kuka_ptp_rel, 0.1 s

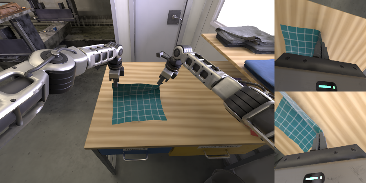R joints 61 17 -51 53 63 -79 -37, 612 -125 925, 16 31 -94, 88 -48 0, 2. L joints 83 -1 -116 24 106 -76 -63, 607 124 910, 0 10 -99, 100 3 1, 2. Torso joints 481. Base. Head 0 46. Camera 121 0 1356, 70 0 -72, 0 -100 0

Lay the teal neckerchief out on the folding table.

R: PTP_REL {A1 -1.37, A2 1.42, A3 0.36, A4 3.22, A5 -0.01, A6 0.14, A7 1.66}
R: GRIP(0.9)
L: PTP_REL {A1 1.92, A2 2.90, A3 -1.48, A4 7.52, A5 -0.20, A6 2.30, A7 4.45}
L: GRIP(0.5)
